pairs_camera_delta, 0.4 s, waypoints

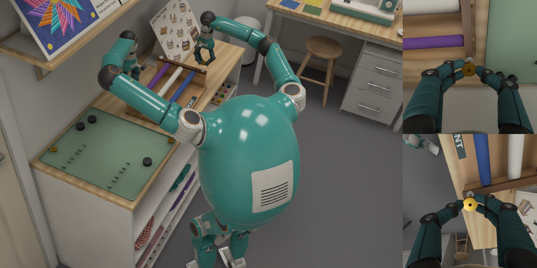R 12 -355 2114, -8 71 70, -84 -42 34, 18, tips 0 -19 145, 12 15 146, -12 17 147. L -321 -228 1946, -8 71 70, -48 59 -65, 17, tips 0 18 145, 12 -17 147, -12 -16 146. Base. Camera 1403, 8 -71 -70

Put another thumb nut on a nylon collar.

R: position x=-2 y=+10 z=+12 rotation rx=+0.0 ry=+0.1 rz=+0.1 grip=-15 thumb thumb_x=+0 thumb_y=+13 thumb_z=-5 index index_x=+0 index_y=-7 index_z=-2 middle middle_x=+0 middle_y=-11 middle_z=-4 | L: position x=-1 y=+11 z=+11 grip=-15 thumb thumb_x=+0 thumb_y=-13 thumb_z=-5 index index_x=+0 index_y=+10 index_z=-4 middle middle_x=+0 middle_y=+10 middle_z=-3 | base forward=+0 left=+0 turn_left=+0.0
